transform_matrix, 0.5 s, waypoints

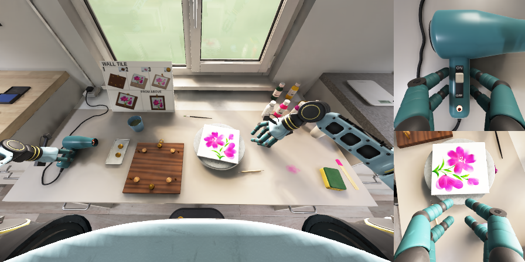R 435 -268 154, 11 46 -88, 97 -24 -1, 20, tips 19 -18 131, 19 18 131, -19 18 131, -19 -18 131. L 402 662 30, 34 0 -94, -1 -100 0, 29, tips 19 23 131, 19 -23 131, -19 -23 131, -19 23 131. Base. Head 0 55. Camera 125 1 653, 57 0 -82, 0 -100 0
right matrix: 0.216 0.971 0.106 0.435 0.857 -0.240 0.455 -0.268 0.467 -0.008 -0.884 0.154; gripper: 0.020; thumb: 0.019 -0.018 0.131; index: 0.019 0.018 0.131; middle: -0.019 0.018 0.131; ring: -0.019 -0.018 0.131
left matrix: 0.941 -0.014 0.339 0.402 -0.014 -1.000 -0.003 0.662 0.339 -0.002 -0.941 0.030; gripper: 0.029; thumb: 0.019 0.023 0.131; index: 0.019 -0.023 0.131; middle: -0.019 -0.023 0.131; ring: -0.019 0.023 0.131
base: 0.000 0.000 0.000
head: -0.001 0.960

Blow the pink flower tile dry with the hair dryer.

right matrix: 0.216 0.971 0.106 0.435 0.857 -0.240 0.456 -0.268 0.468 -0.008 -0.884 0.154; gripper: 0.069; thumb: 0.019 -0.043 0.131; index: 0.019 0.043 0.131; middle: -0.019 0.043 0.131; ring: -0.019 -0.043 0.131
left matrix: 0.940 -0.004 0.342 0.404 -0.003 -1.000 -0.002 0.655 0.342 0.001 -0.940 0.086; gripper: 0.014; thumb: 0.019 0.001 0.121; index: 0.019 0.010 0.115; middle: -0.019 0.011 0.114; ring: -0.019 -0.010 0.115
head: 0.001 0.959
